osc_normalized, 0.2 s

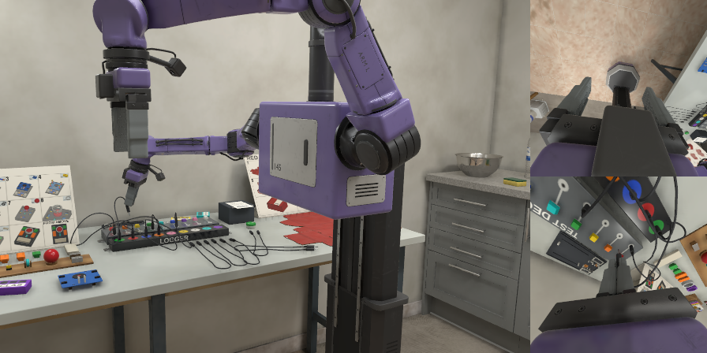R 335 -747 145, 24 -21 -95, 57 82 -4, 5. L 537 151 429, 0 0 -100, 0 -100 0, 94. Base. Camera 712 907 503, -49 -86 -16, -87 49 1

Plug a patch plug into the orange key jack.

[-0.002, -0.011, -0.193, -0.127, -0.136, -0.142, 0.99, 0.000, 0.000, 0.000, 0.000, 0.000, 0.000, -1.00, 0.000, 0.000, 0.000]
